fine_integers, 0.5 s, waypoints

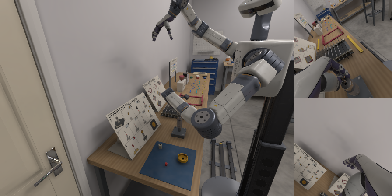R 566 0 647, 0 0 -100, 100 0 0, 96, tips 15 -12 123, 21 106 124, 4 106 125, -13 107 122, -28 104 102. L 430 68 142, -17 0 -98, 4 100 -1, 0, tips 12 -61 116, 29 -54 126, 6 -62 128, -10 -43 56, -22 -42 51. Camera 292 946 630, 37 -85 -37, -93 -37 -5
56586,-14,64737,-22194,-22205,-13,9600,1493,-1203,12307,2112,10564,12425,394,10632,12533,-1255,10667,12163,-2814,10435,10223,42979,6824,14191,-574,-29661,36,0,1194,-6116,11580,2904,-5391,12596,566,-6210,12845,-1010,-4265,5572,-2196,-4185,5094

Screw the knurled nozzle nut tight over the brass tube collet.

56435,308,64785,-22207,-22215,-2,9600,1492,-1200,12307,2112,10562,12425,393,10631,12533,-1256,10666,12164,-2814,10435,10224,42718,7520,14134,-10205,-27955,-888,0,1819,-7288,10839,1919,-3522,11667,491,-3793,11535,-1061,-4212,5572,-2158,-4192,5116
